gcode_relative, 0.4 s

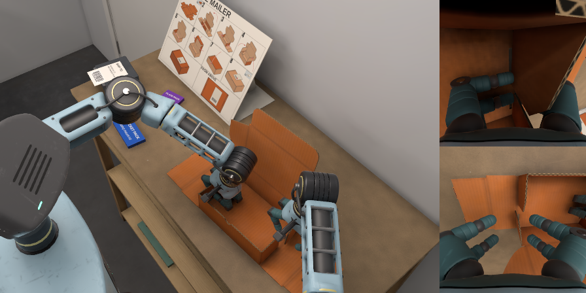R 513 -171 102, -1 12 -99, -10 99 12, 46, tips 18 -31 117, 19 31 117, -19 31 117, -19 -31 117. L 487 84 -7, -3 34 -94, -9 93 35, 0, tips 19 8 108, 19 -5 105, -19 -5 105, -19 9 109. Base. Camera 83 -454 1018, 39 50 -77, 79 -61 0

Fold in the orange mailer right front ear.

T1 G91 G1 X4.4 Y-46.2 Z-12.8 A4.4 B1.1 C0.1 S36.0
T1 M100 (thumb) 0.0 2.1 -0.5
T1 M100 (index) 0.0 -2.0 -0.3
T1 M100 (middle) 0.0 -2.2 -0.3
T1 M100 (ring) 0.0 1.9 -0.1
T2 G91 G1 X0.0 Y-0.3 Z0.0
